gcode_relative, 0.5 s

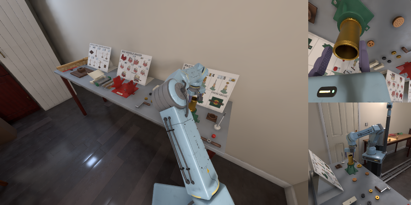R 610 28 176, 0 0 -100, -44 90 0, 62. Base. Camera 24 195 641, 75 9 -65, 12 -99 0

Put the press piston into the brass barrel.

G91 G1 X-7.2 Y-1.4 Z41.6 A-0.6 B0.9 C3.0 S62.4
